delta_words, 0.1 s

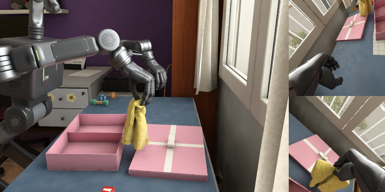R -11 255 822, 0 100 0, 100 0 1, 0, tips 12 36 124, 21 50 126, 3 51 127, -13 47 121, -27 49 109. L 47 326 1310, 0 100 0, -64 0 77, 30, tips 15 -24 124, 21 -69 125, 4 -69 125, -13 -70 122, -28 -72 109. Base. Camera 469, 0 28 96, 100 1 0

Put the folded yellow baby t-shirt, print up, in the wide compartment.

R left 17 down 13 tipaway 0t509543476i497477487m503484491r500500500l499501500 L right 0 tipaway 0 open 1t500500500m500499500r500501500l500500500 B500500500
